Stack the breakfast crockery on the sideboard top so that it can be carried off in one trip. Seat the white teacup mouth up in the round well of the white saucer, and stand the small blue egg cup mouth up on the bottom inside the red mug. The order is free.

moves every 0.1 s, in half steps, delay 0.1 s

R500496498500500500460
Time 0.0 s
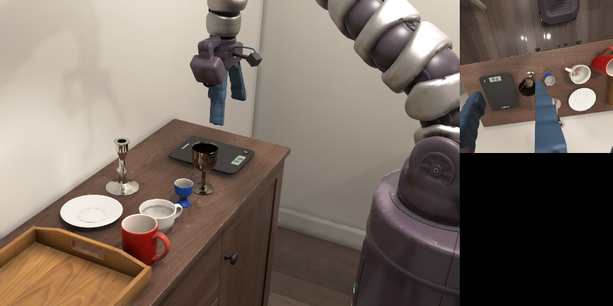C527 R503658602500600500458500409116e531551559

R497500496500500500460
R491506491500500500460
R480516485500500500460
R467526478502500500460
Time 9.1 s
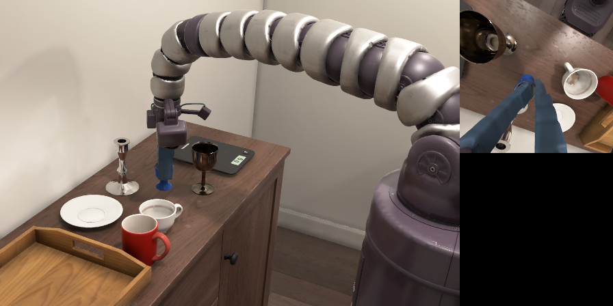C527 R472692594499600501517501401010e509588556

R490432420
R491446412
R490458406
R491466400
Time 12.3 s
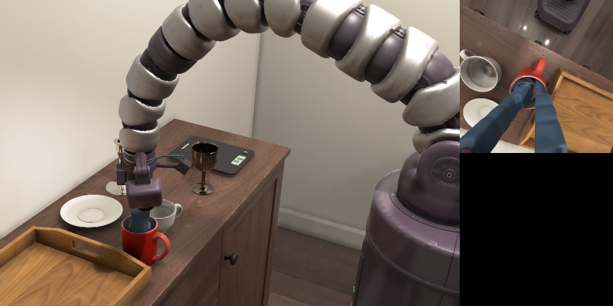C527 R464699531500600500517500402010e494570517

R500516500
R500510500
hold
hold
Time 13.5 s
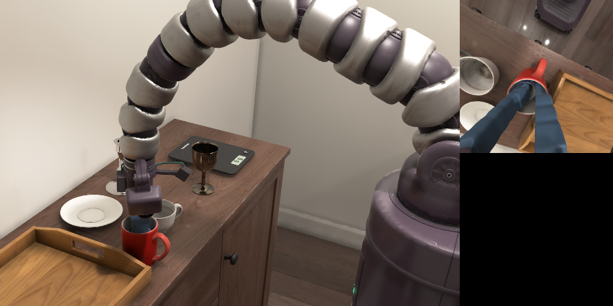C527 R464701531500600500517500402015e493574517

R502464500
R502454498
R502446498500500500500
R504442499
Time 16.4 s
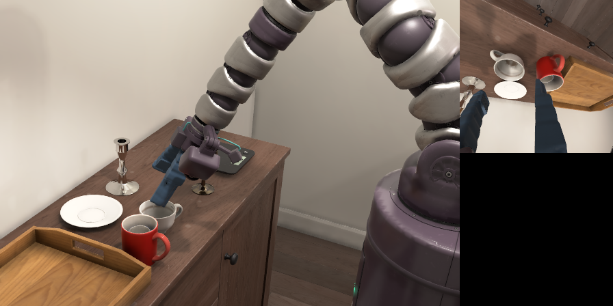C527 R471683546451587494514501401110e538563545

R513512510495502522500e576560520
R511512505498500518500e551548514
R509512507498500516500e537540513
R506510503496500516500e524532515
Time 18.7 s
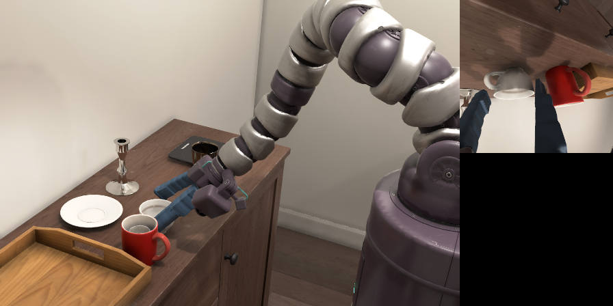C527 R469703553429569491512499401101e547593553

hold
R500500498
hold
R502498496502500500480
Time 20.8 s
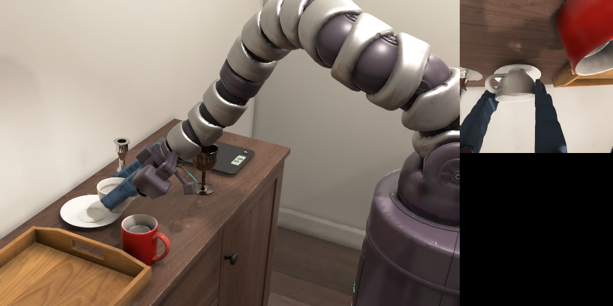C527 R438695561429570504492498400089e521588543

R433506520504514502500
R450506512503510504500
R473506507504508502500
R488500502
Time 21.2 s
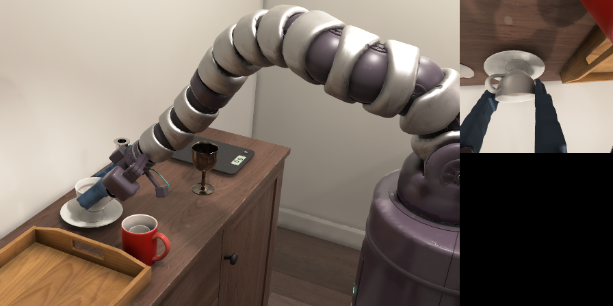C527 R425698565430570510484499401089e508593536

R496494499
hold
hold
hold
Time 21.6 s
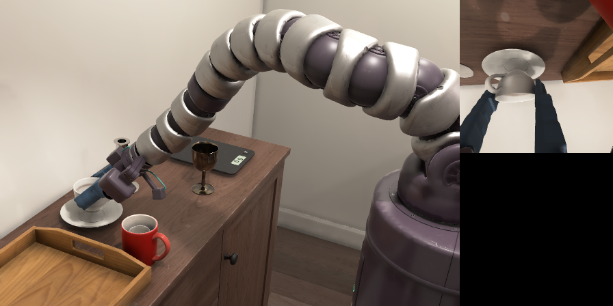C527 R424698565429570512483500401089e507595534

hold
R502496500
hold
R502496500
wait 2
R500500500
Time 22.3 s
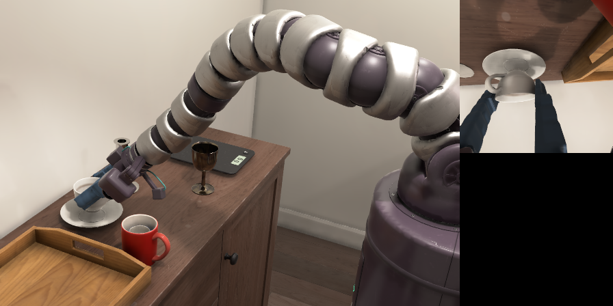C527 R424698565429570512483500401089e507595534

R498508500
R500514500
R502516500e494520501
R502516498e496518503
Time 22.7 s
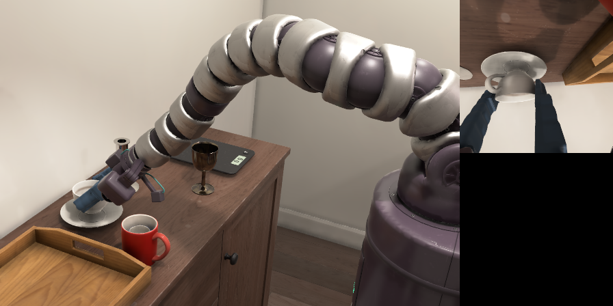C527 R423700566429570512483500401089e506597534

R502510496
R502502498
hold
hold
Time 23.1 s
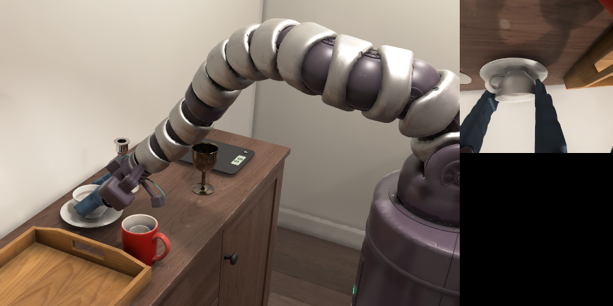C527 R424703566429570512483500401089e505600534

R500496498
R500496498500500500517
hold
hold
hold
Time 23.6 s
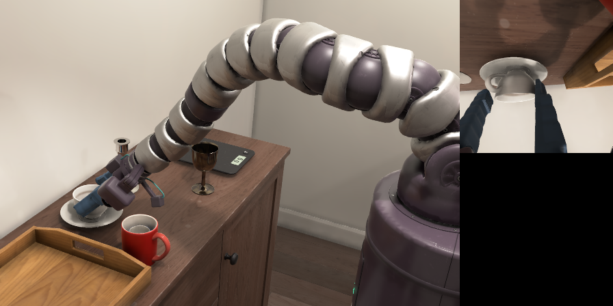C527 R423703566429570512483500401106e505600534

R502496498
R505488495
R507474491
R516454488
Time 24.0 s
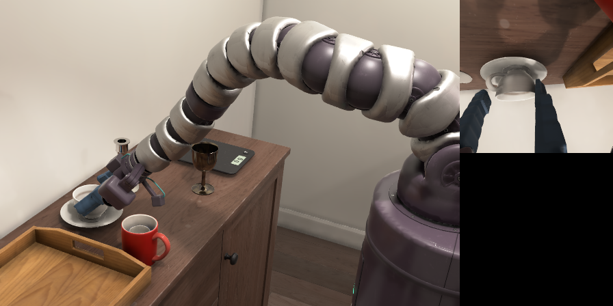C527 R424702565429570512483500402106e506599534

R528438487
R542422487500498500500
R552420488
R549422492
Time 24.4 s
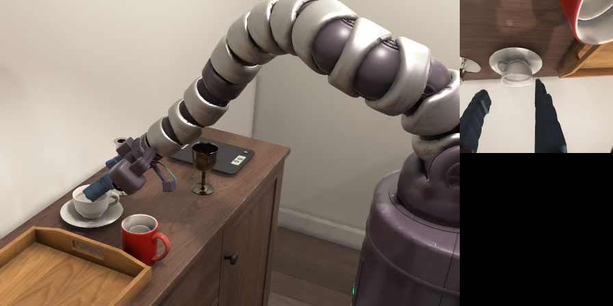C527 R431688563429569513482500402106e514587534

R543436491
R535452496500498498500
R521470495
R510484497
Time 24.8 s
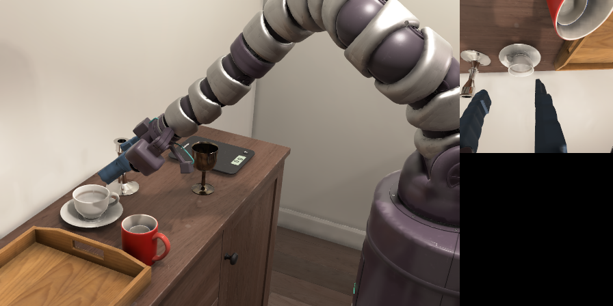C527 R440677561429569513482500402106e529576538

hold
hold
hold
hold
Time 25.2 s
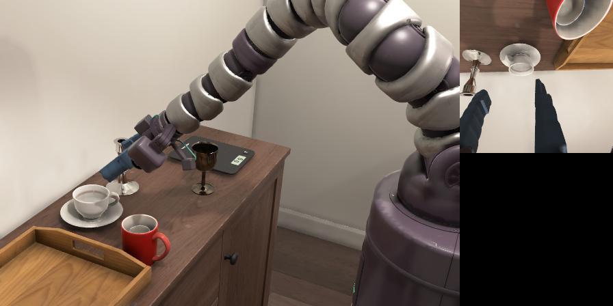C527 R440676561429569512483500401106e531574539

hold
hold
hold
hold
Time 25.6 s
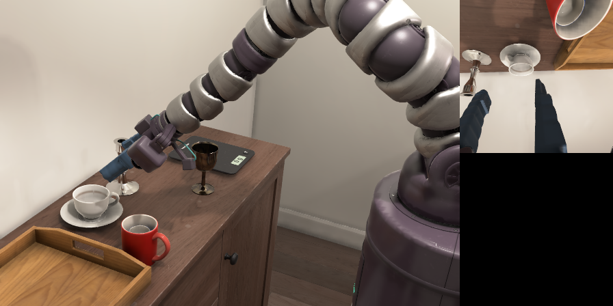C527 R440676561429569512483500401106e531574539

hold
hold
hold
hold
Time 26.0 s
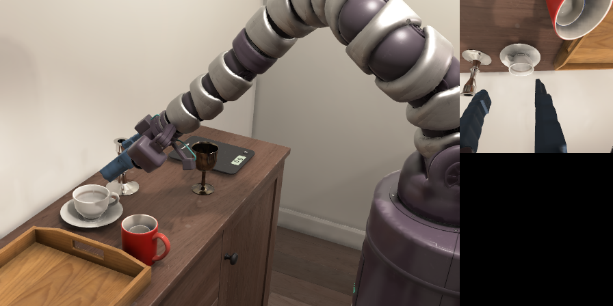C527 R440676561429569512483500401106e531574539

done
